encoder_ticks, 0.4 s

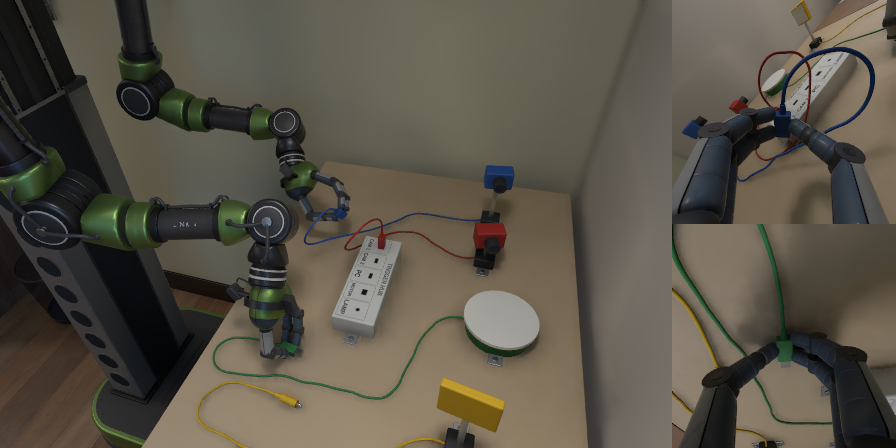R joints -16 4 87 -40 -98 -72, 499 -180 17, 12 0 -99, 5 100 1, 12, tips 0 -14 144, 12 16 146, -12 15 146. L joints 6 -18 102 51 -70 -19, 499 110 100, 86 -45 -24, -47 -56 -68, 12, tips 0 13 144, 12 -17 145, -12 -15 146. Torso joints 717. Base. Camera 778 -610 705, -28 72 -64, 94 32 -5
1870,2099,3039,1595,935,1226,12,0,-14,144,12,16,146,-12,15,146,2117,1848,3212,2631,1248,1832,12,0,13,144,12,-17,145,-12,-15,146,717,0,0,2048

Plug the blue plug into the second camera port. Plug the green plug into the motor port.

1870,2098,3036,1593,938,1228,0,0,8,133,12,-5,137,-12,-8,135,1975,1869,3122,2801,1515,1941,0,0,-9,133,12,0,138,-12,8,135,717,0,0,2048
